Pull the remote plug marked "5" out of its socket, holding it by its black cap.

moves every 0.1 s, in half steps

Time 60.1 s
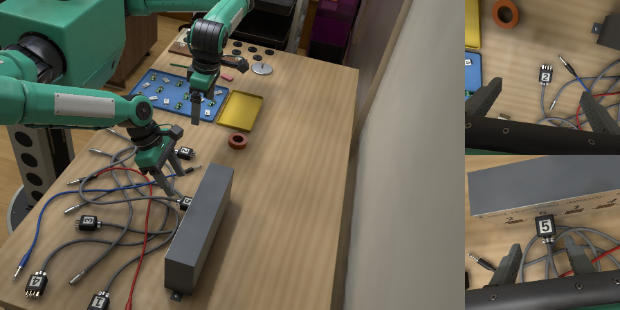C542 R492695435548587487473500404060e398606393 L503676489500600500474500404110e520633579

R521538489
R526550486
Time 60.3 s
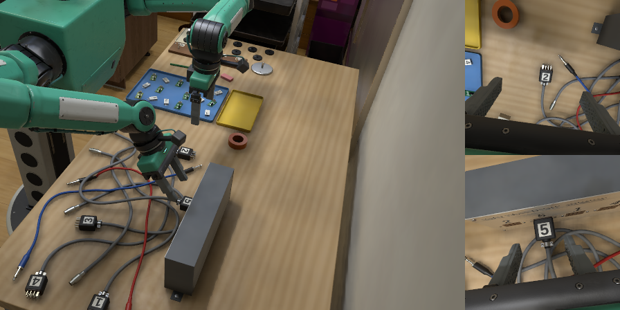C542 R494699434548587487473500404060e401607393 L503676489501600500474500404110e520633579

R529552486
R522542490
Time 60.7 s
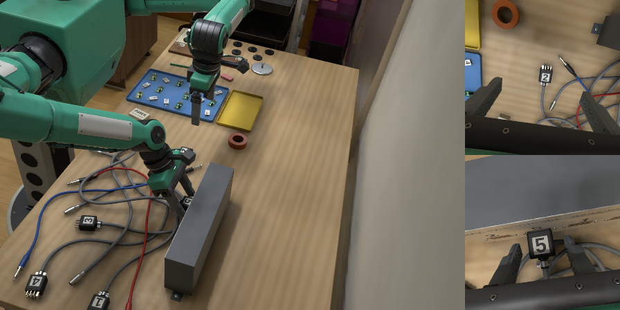C542 R499709431548587487473500404060e409610392 L503676489500600500474500404110e520633579

R501500501
hold
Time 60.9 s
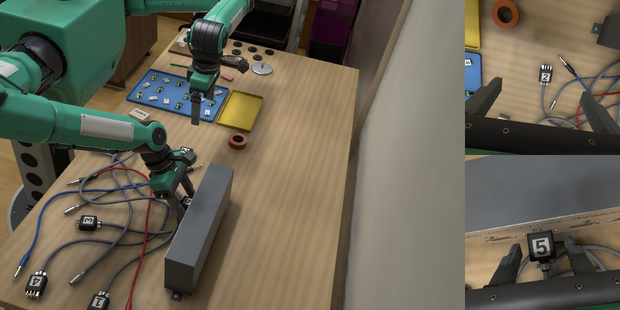C542 R499709431548587487473500404060e410611392 L503676489500600500474500404110e520633579

hold
R497498503500500500461
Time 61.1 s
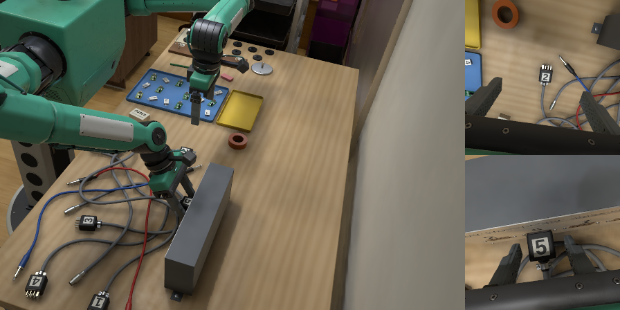C542 R499709431548587487473500404060e410611392 L503676489500600500474500404110e520633579

hold
hold
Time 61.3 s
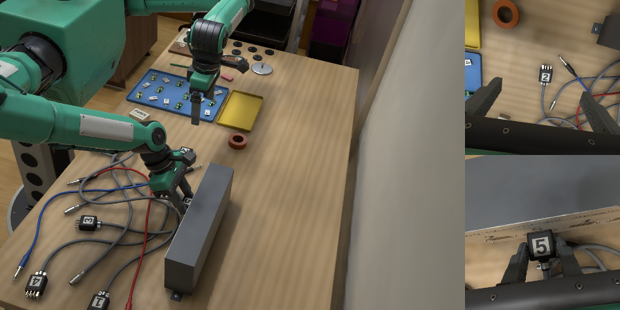C542 R499709431548587487473500404034e410611392 L503676489500600500474500404110e520633579

hold
hold
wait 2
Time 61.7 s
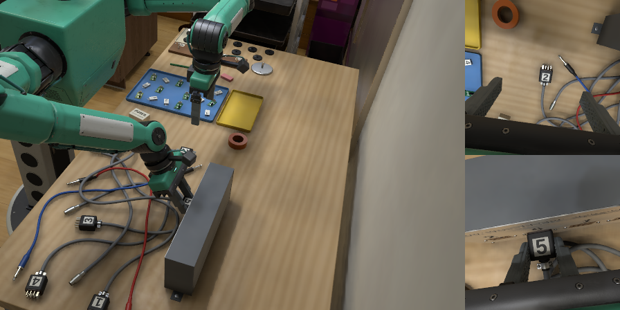C542 R499709431548587487473500404033e410611392 L503676489500600500474500404110e520633579

R492498503e495510493
R483498506e490514491
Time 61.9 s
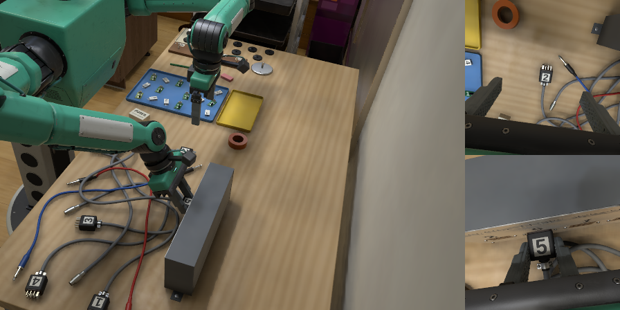C542 R499709431548586487474500404033e409612392 L504676489500600500474500404110e520633579

R472498510e485510492
R461498513e481504494
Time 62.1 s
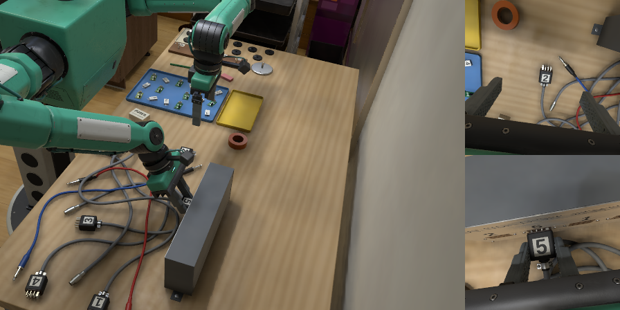C542 R498709432549586486474500404033e408613391 L504677489500600500474500404110e520633580

R454498515e480504495
R462496512501500501500e483502498
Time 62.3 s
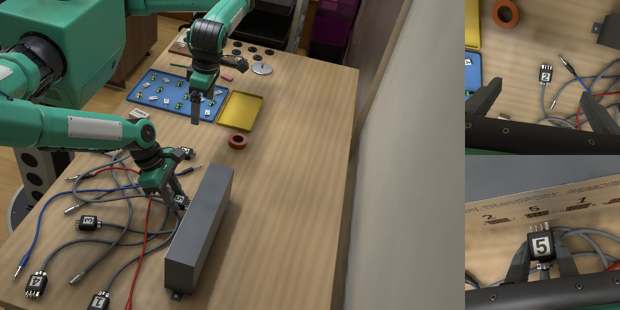C542 R492709433548586487474500404033e404614390 L503676489501600500473500404110e520633579

R485498505e494500500
Re504500501
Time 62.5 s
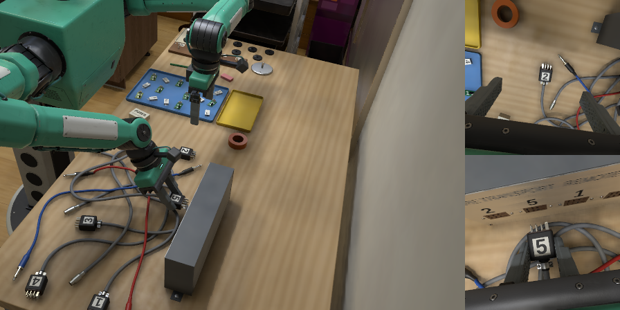C542 R491709433549586487473500404033e403614390 L503676489501600500474500404110e520633579

hold
hold
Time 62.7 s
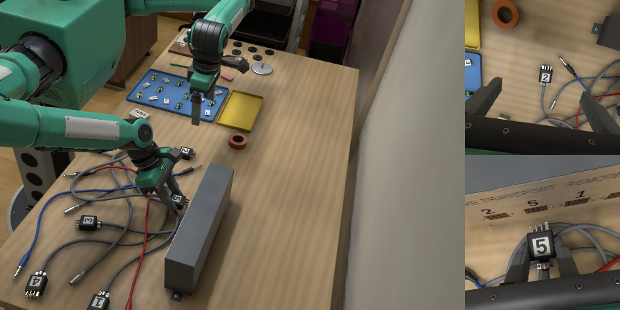C542 R492709433548587487473500404033e403614390 L504676489500600500474500404110e520633579

hold
hold
